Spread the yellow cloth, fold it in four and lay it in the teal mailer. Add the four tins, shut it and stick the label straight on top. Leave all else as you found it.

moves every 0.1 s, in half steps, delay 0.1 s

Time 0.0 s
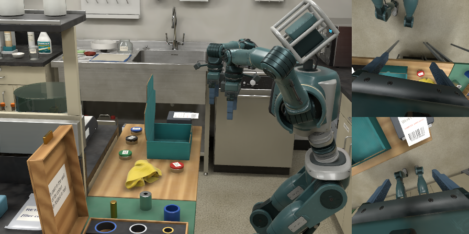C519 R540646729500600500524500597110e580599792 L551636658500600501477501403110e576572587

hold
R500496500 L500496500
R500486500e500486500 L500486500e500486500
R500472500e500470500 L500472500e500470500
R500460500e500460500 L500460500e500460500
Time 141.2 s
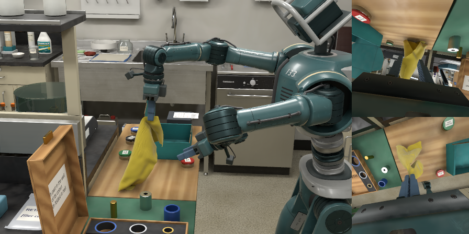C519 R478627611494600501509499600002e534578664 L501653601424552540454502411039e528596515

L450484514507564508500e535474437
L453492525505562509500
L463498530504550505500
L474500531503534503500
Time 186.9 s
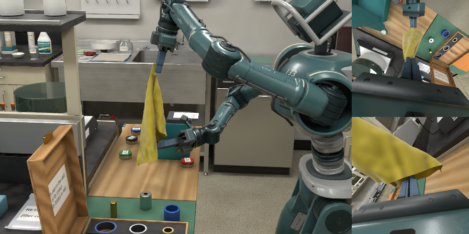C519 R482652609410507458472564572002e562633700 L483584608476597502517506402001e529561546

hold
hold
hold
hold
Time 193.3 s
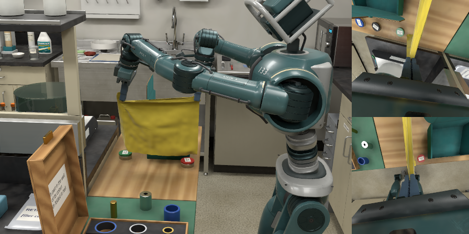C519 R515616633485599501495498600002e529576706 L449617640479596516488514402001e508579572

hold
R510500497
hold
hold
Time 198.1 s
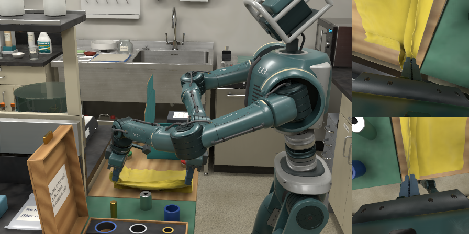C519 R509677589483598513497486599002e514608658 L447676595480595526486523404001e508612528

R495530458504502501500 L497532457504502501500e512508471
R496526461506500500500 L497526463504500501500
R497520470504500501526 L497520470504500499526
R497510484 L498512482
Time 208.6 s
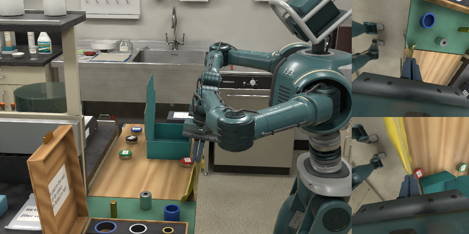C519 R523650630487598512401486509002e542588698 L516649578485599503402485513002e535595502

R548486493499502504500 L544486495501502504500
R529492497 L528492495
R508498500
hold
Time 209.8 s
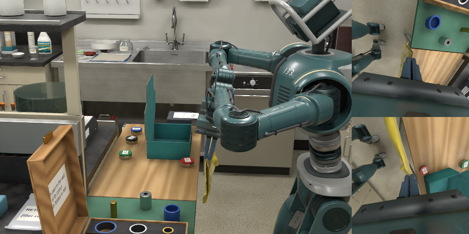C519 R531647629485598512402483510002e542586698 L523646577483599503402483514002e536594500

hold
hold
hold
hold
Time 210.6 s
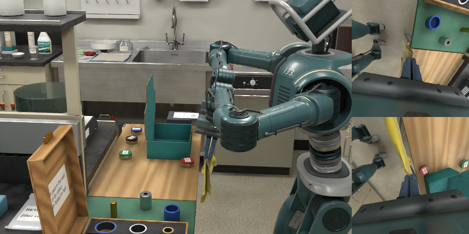C519 R531647629485598512402483510002e542586698 L523646577483599503402483514002e536594500

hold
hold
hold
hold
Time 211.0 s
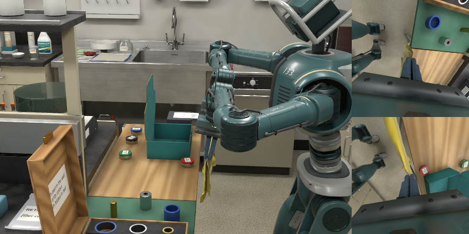C519 R531647629485598512402483510002e542586698 L523646577483599503402483514002e536594500

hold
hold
R508528498502502499500e495506491 L506526500499500503500
R512556498 L511554501
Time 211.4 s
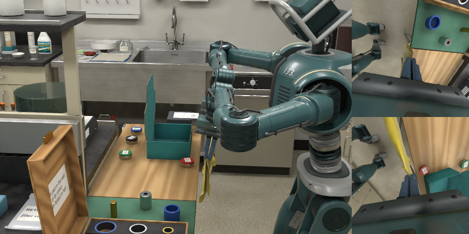C519 R531648629484598512402483511002e542586698 L523647577483598503402483514002e536594500

R502574499 L503572501e500528506
R486580502 L488578502
R466576506499500498500 L468576504499500498500
R448564508499500496500 L448566508498500494500
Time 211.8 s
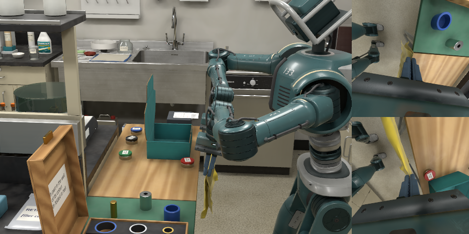C519 R530664629485598513402484511002e541593696 L522663577483598502402483514002e536600501

R434550510498500494500 L434552510498500494500
R424540513498500494500 L426540511500500494500
R420532512499500496500 L422532512500500494500
R420528512499500496500 L420526512499500496500
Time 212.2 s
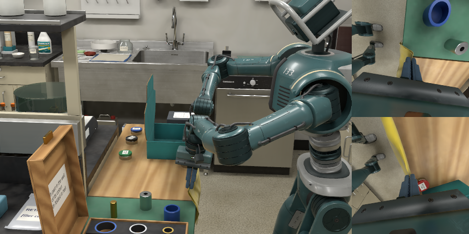C519 R515675632490599512401489511002e541600695 L507674579488599501402488514002e534606506

R418522513498500494500 L420522512499500496500
R418520513498500494500e485506467 L418520513500500494500
R416518514499500496500 L416518512500500494500
R418516513501500496500 L418518511499500496500
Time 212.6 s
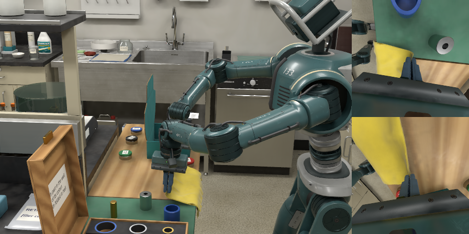C519 R497681634495599511401494511002e539602690 L489679582493600501401493514002e529608516

R428516512500500494500 L428518510499500496500
R440516510499500496500 L440516508499500496500
R448516508499500496500 L447514506499500496500
R456516507499500496528 L456514505499500496528
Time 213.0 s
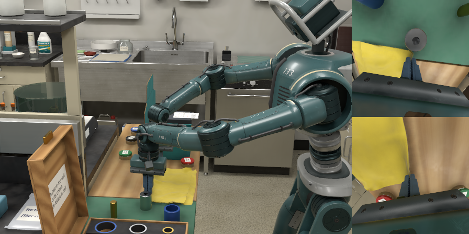C519 R482684637500599511401499511002e536606680 L474683584498600500401498514002e526611529

R476510503 L473510502
R492502502
L500498500500498500500
Le498492501
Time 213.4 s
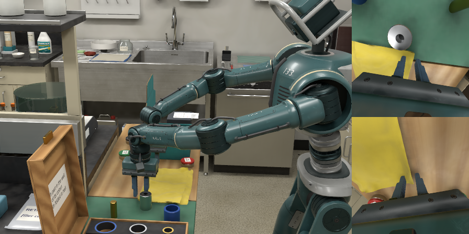C519 R477686637501599510401500511030e535608673 L469684585499600500401499514029e525612536

L498500501500500500500
hold
R498492501 L498492501
R496482499 L496480499
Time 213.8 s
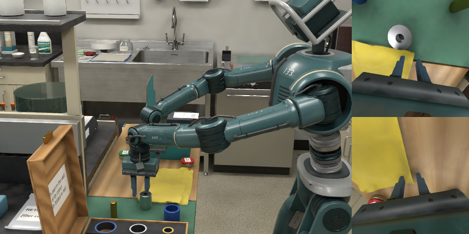C519 R477686637501599510401500511030e535608673 L469684585500600500401500514030e524611537

R496464499 L496462499
R501450497500504500515 L500452500500504500515
R522460489495526506500e502472535 L504464507499526503500
R543480478491552511500e510482551 L507480515497552505500
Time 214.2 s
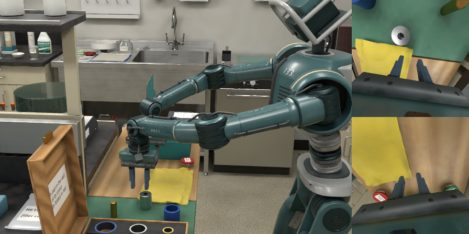C519 R477677637501599510401499515036e535605675 L469676585499600500402499518039e524608535

R558490471486572515500e517490562 L508490518495570506500
R565490465484582517500 L510490520494580506500
R570488463484586517500 L512490524494580506500
R570488461483586518500 L510490526495578506500
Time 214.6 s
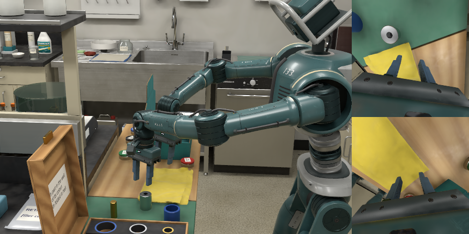C519 R490675630491600503424491565045e538602687 L471673589494600498425497567045e523605535

R564492457483584518500 L511492534495578506500e497488509
R555494449484578517500 L511494541495578506500e497488516
R542498439488570514500 L510498551495570506500e496494528
R529504430489560512500 L511502562495562506500e496500541
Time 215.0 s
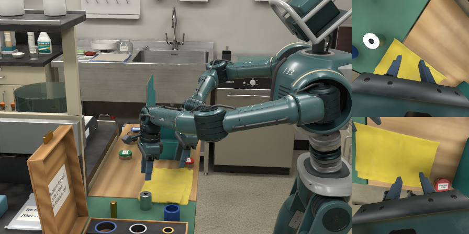C519 R504673620476597501477493597045e540604691 L473672597488599499475498597045e523603537

R521506433490552509500 L510504564497554503500e498504547
R515504441492544509500 L507504556499544503500e499504542
R510502465495526506500 L504504534499526503500
R505502488
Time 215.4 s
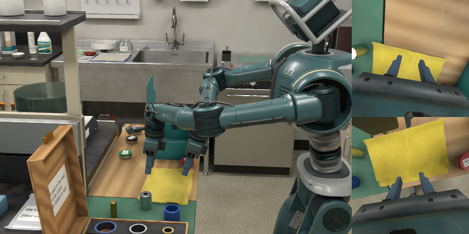C519 R508674606470595505513499599045e536609679 L475672610486599502513500599045e522603546

hold
hold
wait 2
R501520504 L502520499
R502538508498498501500 L502540499502498499500
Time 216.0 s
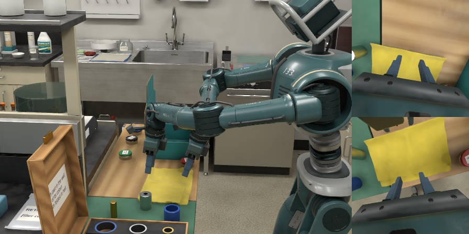C519 R508674606470595505514499599045e536609677 L475673611485599501514501599045e522604547

R502546508 L502548499
R500544506500498500500 L502546499499498498500
R501538504500498500500 L500538500
R501528502e502508499 L500530500
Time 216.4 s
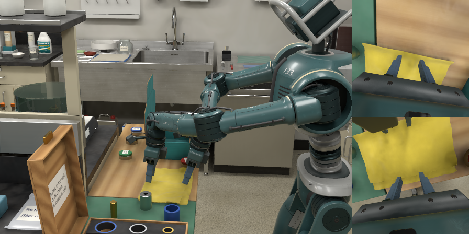C519 R509683607470595504513500599045e538614678 L475682610486599502513500599045e523609549

R501516502 L500516500
hold
hold
L500500500
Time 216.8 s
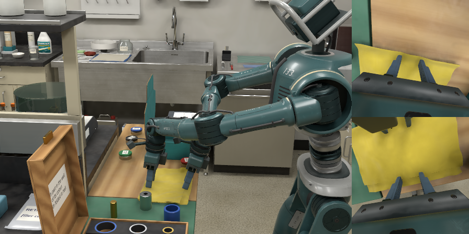C519 R509687608469595504512500599045e538615678 L475686610486599502513500599045e524611550

hold
R500502500
R500504500 L500502500
R498506501 L500506500
L500508500
R498506501 L498510501
R498508501
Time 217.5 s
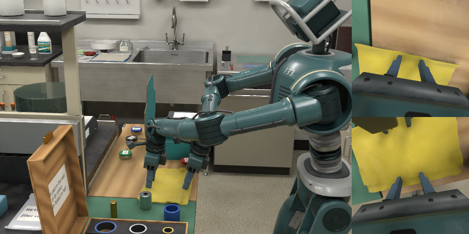C519 R509687608469595504512500599045e538615678 L475686610486599502513500599045e524611550

R498508501500500500490 L500508500500498500490
R500508500500500500490 L500508500500498500490
R500508500499500498490 L497508499500500500490
R500508500497500499492
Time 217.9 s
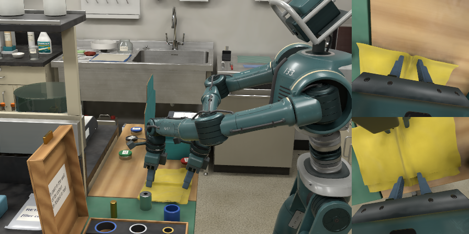C519 R508687608469595504513500599036e538616677 L475686611486599502512500599035e524611550

R499506498498500501490 L499508498500500500490
R502508499500500500492
R502508499499500498490 L499510498499500498490
R500508500499500498493 L499508498499500498490
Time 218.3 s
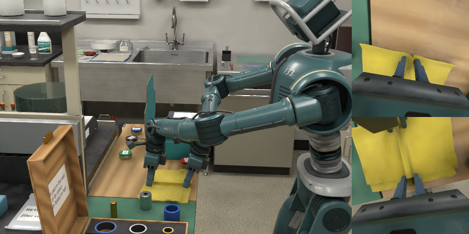C519 R508687608469595504513500599017e538616678 L475686610486599502512500599019e524611550

R498508501499500498492 L502508499500500500493
R500508500 L500508500
R502508499500500500495 L498510501500500500495
R500508500500500500495 L500510500
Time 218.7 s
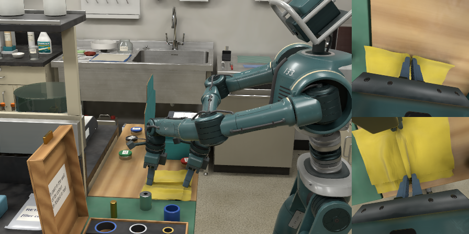C519 R508687607469595504513500599006e538616678 L475686611486599502512500599003e524612550

hold
L499508498
R503508501
hold
R500508500
L501510497
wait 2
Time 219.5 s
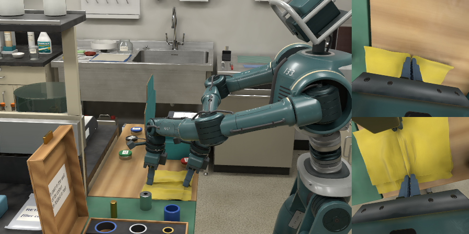C519 R508687607469595504513500599004e538616677 L475686611486599502512500599002e524612550

R501480502499498498500 L499480498499498496500
R501452502499496496500 L499450498
R501432502499492496500 L497430499499494498500
R501426502501490496500 L499426496499492496500
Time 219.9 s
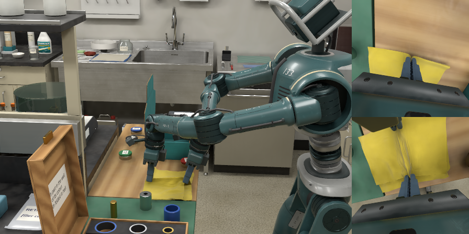C519 R508682608470595503511500599004e538613679 L475681610487599502511500599002e523609549

R499428504501488496500e493456513 L500426494500488494500
R500430508499484498500e496450522 L501428491500484494500
R507430515499474498500e503458530 L510430484500474494500
R515434521501464496500e508462539 L521434479500464494500
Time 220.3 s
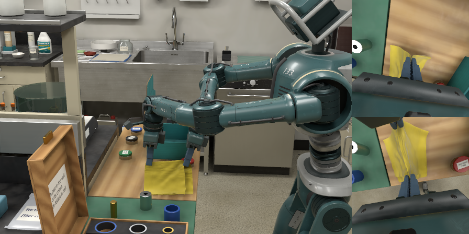C519 R508666609472596500502500600004e536604683 L475665609491600501502500600002e522601547

R523442526502456493500 L535444477501456491500
R528450529504448492500 L546450473503448489500e501474456
R531454532505440494500 L554456473505444488500
R533458532508436498500 L559462473505442490500
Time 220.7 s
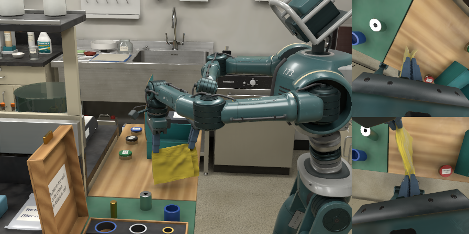C519 R513653614478597493469500595004e539596693 L482651604497600500469499595002e522595539

R530464528508440500500 L566464475507440496500
R524468524509442503500e515474529 L571466478510440499500
R521470521510444505500e513472523 L574468481511440503500e508492464
R519470521511444507500 L577470484513440507500e516490445
